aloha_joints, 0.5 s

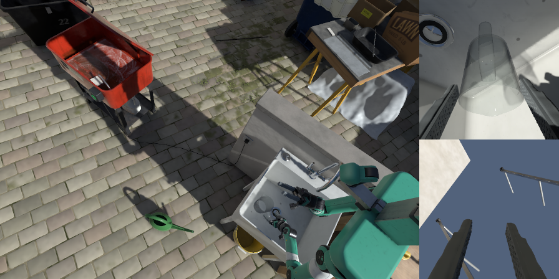R joints -53 17 134 -24 -39 44, 333 147 775, 73 56 40, -69 55 48, 44. L joints -53 -24 96 -17 -43 32, 187 36 170, 46 -27 -85, 50 87 0, 80. Torso joints 324. Base. Camera 453 650 1730, 25 -37 -90, -64 -76 13
[-0.916, -0.413, 1.678, -0.296, -0.759, 0.555, 1.00, -0.933, 0.290, 2.343, -0.413, -0.676, 0.764, 0.54, 0.324, 0.000, 0.000, 0.000]

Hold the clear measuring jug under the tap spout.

[-0.911, -0.350, 1.487, -0.341, -0.639, 0.599, 1.00, -0.932, 0.288, 2.342, -0.413, -0.675, 0.764, 0.54, 0.324, 0.000, 0.000, 0.000]
